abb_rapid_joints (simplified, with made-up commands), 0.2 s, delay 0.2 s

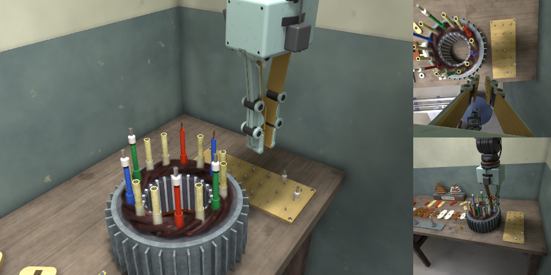R joints 13 33 110 1 38 -2, 723 -156 234, 0 1 -100, -21 -98 -1, 18. Torso joints 166. Camera 467 335 565, 52 -67 -52, -79 -61 -1
MoveAbsJ [13.0,32.6,109.7,1.2,37.8,-1.7], v10, fine, tool0;
g_MoveTo 18.0;
Set_torso [165.6];

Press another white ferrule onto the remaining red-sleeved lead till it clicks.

MoveAbsJ [18.9,37.8,111.0,0.0,31.2,-13.9], v300, fine, tool0;
